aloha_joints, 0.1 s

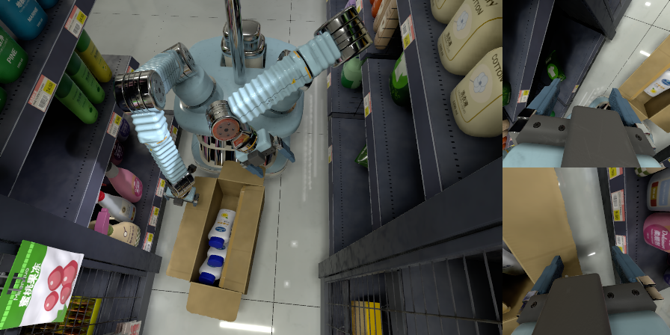R joints -22 52 -20 118 -44 25 57, 445 -185 233, -2 -22 -97, -9 -97 22, 94. L joints 1 24 43 112 -55 97 77, 418 160 561, 8 57 -82, 29 -80 -53, 94. Torso joints 100. Camera 758 152 1312, -40 -7 -92, -10 99 -3
[0.011, 0.415, 0.747, 1.953, -0.955, 1.687, 1.349, 1.00, -0.378, 0.904, -0.342, 2.057, -0.776, 0.434, 0.988, 1.00, 0.100]

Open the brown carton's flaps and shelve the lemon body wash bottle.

[-0.018, 0.577, 0.706, 1.869, -0.987, 1.681, 1.306, 1.00, -0.381, 0.830, -0.332, 2.102, -0.765, 0.452, 0.967, 1.00, 0.101]
